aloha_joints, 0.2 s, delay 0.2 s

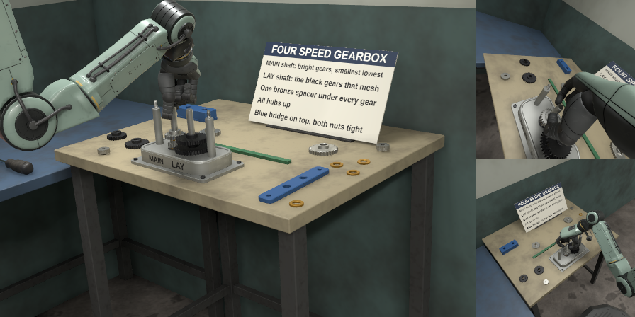R joints 13 3 117 32 -97 -39, 514 27 108, -7 9 -99, 79 62 0, 13, tips 26 34 129, 25 79 130, 8 54 75, -14 51 68. Torso joints 690. Base. Camera -426 -1104 494, 67 67 -32, 69 -72 -6
[0.227, 0.048, 2.033, 0.559, -1.686, -0.676, 0.11, 0.026, 0.034, 0.129, 0.025, 0.079, 0.130, 0.008, 0.054, 0.075, -0.014, 0.051, 0.068, 0.690, 0.000, 0.000, 0.000]

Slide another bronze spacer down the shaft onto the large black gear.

[0.303, 0.143, 2.148, 0.617, -1.894, -0.598, 0.14, 0.023, 0.031, 0.129, 0.024, 0.082, 0.130, 0.008, 0.052, 0.088, -0.013, 0.049, 0.078, 0.690, 0.000, 0.000, 0.000]
